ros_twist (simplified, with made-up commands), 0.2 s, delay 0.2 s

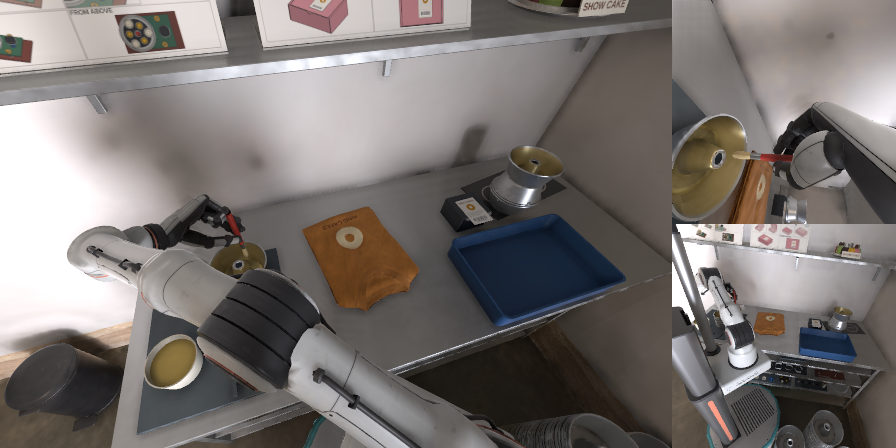R 305 647 1049, 50 -56 -66, 80 58 11, 7, tips 20 50 176, 33 79 177, 9 79 179, -14 61 79, -31 59 72. Base. Head 26 50. Camera 9 194 1645, 58 28 -77, 44 -90 0

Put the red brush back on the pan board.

twist: {linear: {x: -0.061, y: 0.120, z: 0.067}, angular: {x: 0.16, y: -0.05, z: 0.63}}
gripper: {position: 0.000}
thumb: {thumb_x: 0.000, thumb_y: 0.000, thumb_z: 0.000}
index: {index_x: 0.000, index_y: 0.000, index_z: 0.000}
middle: {middle_x: 0.000, middle_y: 0.000, middle_z: 0.000}
ring: {ring_x: 0.000, ring_y: 0.000, ring_z: 0.000}
little: {little_x: 0.000, little_y: 0.000, little_z: 0.000}
cmd_vel: {linear: {x: 0.000, y: 0.000}, angular: {z: 0.00}}
head: {pan: 0.00, tilt: 0.00}
